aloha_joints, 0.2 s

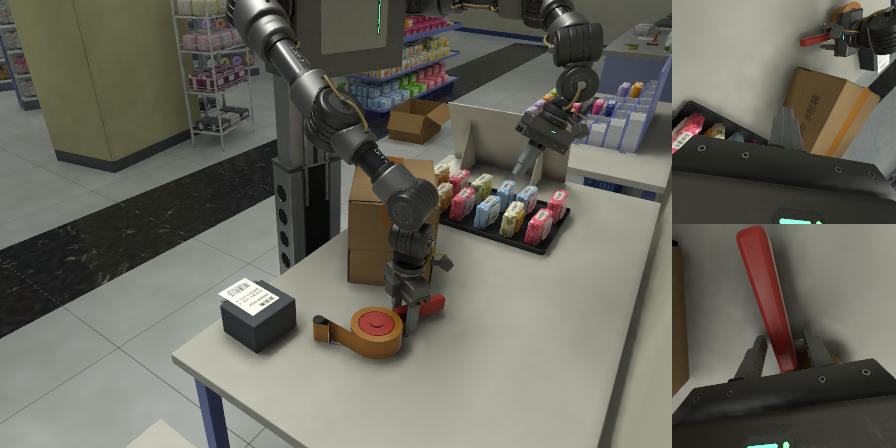R joints 60 4 -96 24 -59 -5 31, 588 -204 799, 0 0 -100, 98 -19 0, 50. L joints 92 15 -112 63 -60 34 108, 603 110 1077, -19 -38 -90, -55 -72 42, 0. Torso joints 916. Base. Camera 1150 -798 1494, -70 51 -49, 59 81 0
[1.609, 0.263, -1.949, 1.104, -1.051, 0.594, 1.885, 0.00, 1.041, 0.072, -1.684, 0.411, -1.026, -0.080, 0.543, 0.45, 0.916, 0.000, 0.000, 0.000]

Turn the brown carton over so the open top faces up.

[1.609, 0.261, -1.950, 1.103, -1.052, 0.595, 1.886, 0.00, 1.065, 0.145, -1.639, 0.578, -1.071, -0.155, 0.607, 0.45, 0.917, 0.000, 0.000, 0.000]
